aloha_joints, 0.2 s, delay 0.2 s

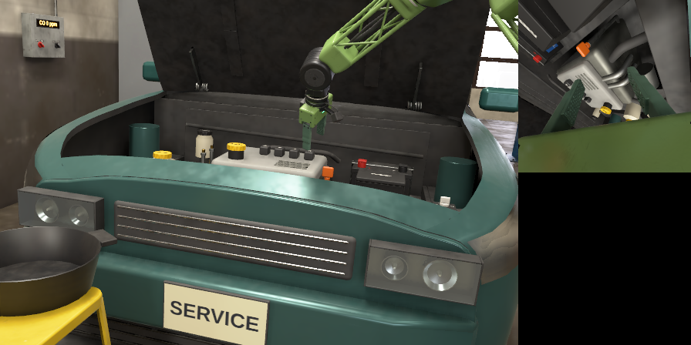R joints -6 36 91 -38 41 15, 979 -4 950, 34 -37 -87, -22 86 -45, 74. Torso joints 492. Base. Camera -15 1032 1193, 74 -62 -24, -63 -78 6
[-0.102, 0.636, 1.582, -0.666, 0.710, 0.262, 0.71, 0.492, 0.000, 0.000, 0.000]

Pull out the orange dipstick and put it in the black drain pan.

[-0.072, 0.674, 1.607, -0.834, 0.685, 0.921, 0.71, 0.492, 0.000, 0.000, 0.000]
